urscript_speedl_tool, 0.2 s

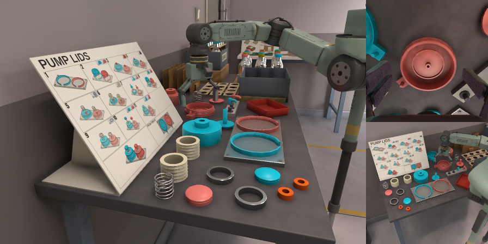R 54 277 934, 0 100 0, 93 0 37, 120. Base. Camera 315, -1 35 94, 100 2 0

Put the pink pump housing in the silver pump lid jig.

speedl(in_tool([0.001, 0.007, 0.055, 0.00, 0.00, 0.00]), a=5)
rq_move(0)
set_base([0.000, 0.000, 0.00])
